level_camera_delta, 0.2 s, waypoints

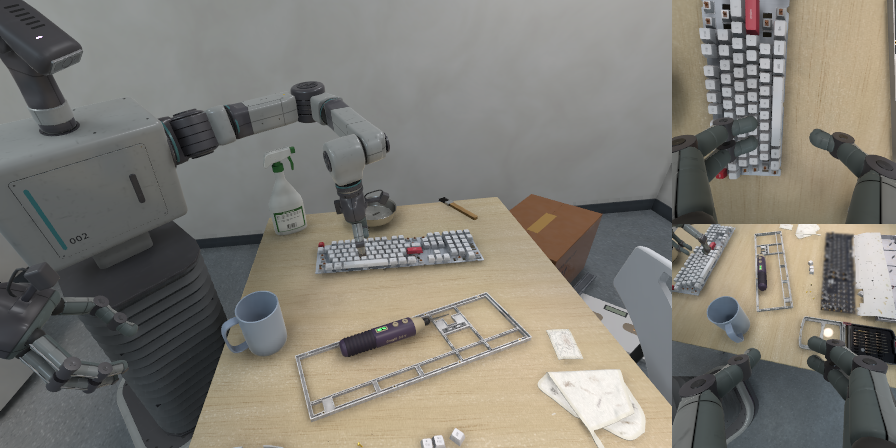R -329 341 291, 62 77 15, 23 0 -97, 51, tips 0 -35 145, 12 34 147, -12 34 146. L 8 494 682, 10 99 -1, -1 -1 -100, 52, tips 0 35 134, 12 -34 136, -12 -35 136. Camera 581, -6 53 85, 99 11 0

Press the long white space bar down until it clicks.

R500501500500500500501t500500500i500501500m500500500 L494475484500500484507t500504503i500496503m500497503
